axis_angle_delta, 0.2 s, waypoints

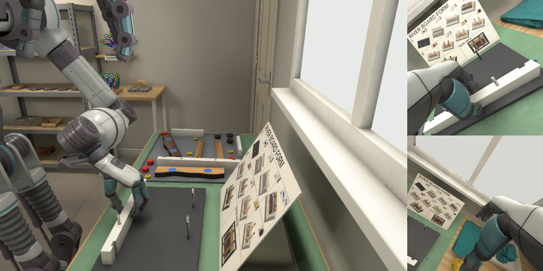R 498 -461 532, 0 0 -100, 100 0 0, 119, tips 21 -14 152, 30 130 154, 6 130 155. L 440 -181 59, 1 0 -100, -100 1 -1, 18, tips 22 -39 153, 34 -77 154, 9 -77 154. Base. Camera 699 -873 561, -5 93 -36, 100 5 -1

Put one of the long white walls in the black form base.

right position: 0.0 0.0 0.0; rotation: -0.60 0.47 0.65 0.1; thumb: 0.0 0.0 0.0
left position: 0.0 0.0 0.0; rotation: -0.73 0.43 0.53 0.9; gripper: 2.5; thumb: 0.0 0.4 0.0; index: 0.0 -0.5 0.0; middle: 0.0 -0.5 0.0
base: 0.0 0.0 0.0
